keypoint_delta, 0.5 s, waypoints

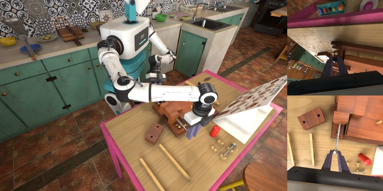R 237 583 352, 3 100 -5, 88 0 48, 21. L 101 591 597, 12 66 -75, 81 37 45, 19. Base. Camera 678, 1 68 73, 100 -1 0

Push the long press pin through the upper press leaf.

R492499510520500511484500491 L500500500485493493515506509 B500500500
